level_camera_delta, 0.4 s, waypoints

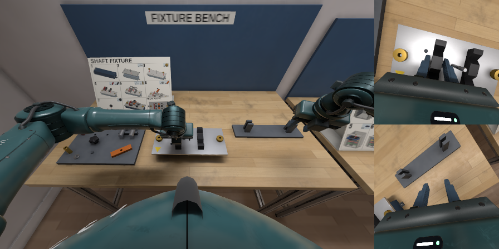R 398 339 321, 17 91 37, 92 -1 -40, 38. L -35 427 344, 0 89 45, 100 0 -1, 32. Base. Head 0 46. Camera 492, 0 72 70, 100 0 0

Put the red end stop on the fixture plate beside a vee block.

L489470503500500500494 E500500
